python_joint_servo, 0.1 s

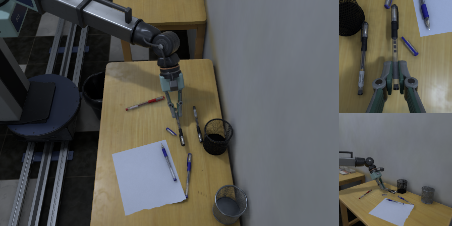R joints 28 85 140 157 -29 -64 -117, 745 -479 49, 12 -56 -82, -99 -15 -5, 8. Torso joints 564. Base. Camera 706 -1044 880, 2 56 -83, 100 -4 -1
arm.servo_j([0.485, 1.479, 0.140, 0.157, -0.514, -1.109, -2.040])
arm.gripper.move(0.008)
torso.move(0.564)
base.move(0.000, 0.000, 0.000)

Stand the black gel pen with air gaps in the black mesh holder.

arm.servo_j([0.488, 1.543, 0.138, 0.156, -0.474, -1.143, -1.779])
arm.gripper.move(0.000)
